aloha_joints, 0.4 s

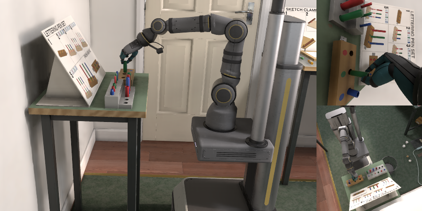R joints 12 -12 -1 110 14 34 -67, 488 -85 86, 33 -46 -82, 83 56 2, 4, tips 13 27 104, 13 50 106, 5 37 55. Torso joints 265. Base. Camera 371 1404 472, -2 -93 -37, -100 1 4
[0.203, -0.211, -0.023, 1.917, 0.245, 0.587, -1.166, 0.05, 0.013, 0.027, 0.104, 0.013, 0.050, 0.106, 0.005, 0.037, 0.055, 0.265, 0.000, 0.000, 0.000]

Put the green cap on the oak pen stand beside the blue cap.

[0.195, -0.223, -0.025, 1.959, 0.259, 0.525, -1.182, 0.00, 0.013, 0.034, 0.102, 0.014, 0.044, 0.103, 0.005, 0.037, 0.055, 0.265, 0.000, 0.000, 0.000]
